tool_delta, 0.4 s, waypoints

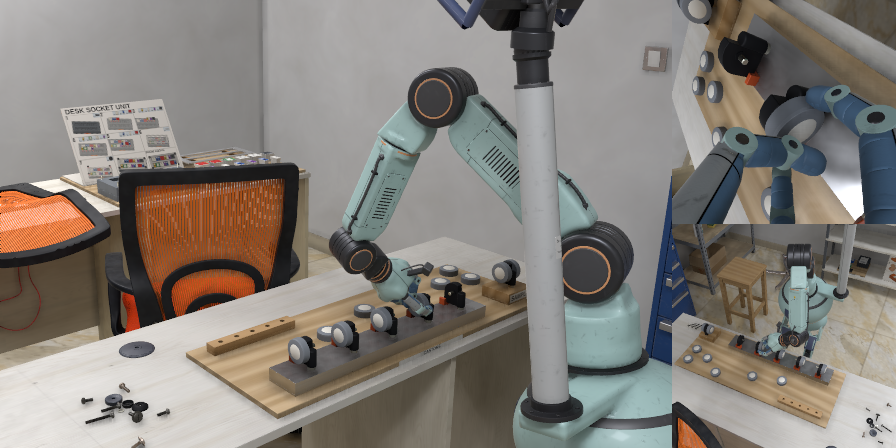R 189 656 1550, 59 62 51, -47 78 -41, 42, tips 0 24 115, 30 11 149, -28 13 149. Base. Camera 748, 0 30 95, 100 -2 0

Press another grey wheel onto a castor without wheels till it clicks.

R501504496501501501485i485498497m514497497 B500500500
